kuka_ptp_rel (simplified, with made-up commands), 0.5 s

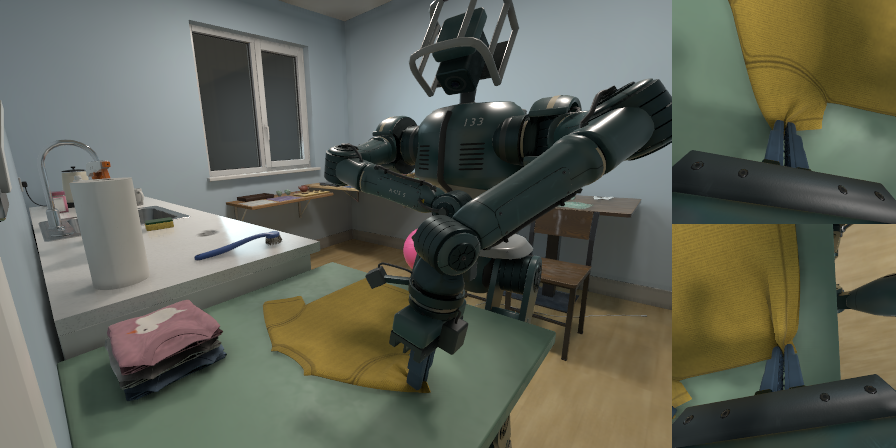R joints 84 -10 -105 82 86 -76 3, 350 132 854, -1 0 -100, -100 -1 1, 4. L joints 96 29 -126 69 -61 56 -61, 561 194 856, 0 -18 -98, -100 -1 0, 4. Torso joints 403. Base. Camera 918 419 1182, -66 -71 -23, -72 69 -5

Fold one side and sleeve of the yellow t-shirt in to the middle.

R: PTP_REL {A1 0.47, A2 2.04, A3 0.75, A4 3.06, A5 -1.00, A6 1.43, A7 1.03}
R: GRIP(5.5)
L: PTP_REL {A1 1.93, A2 0.25, A3 -0.03, A4 1.55, A5 -0.37, A6 1.20, A7 0.96}
L: GRIP(6.2)
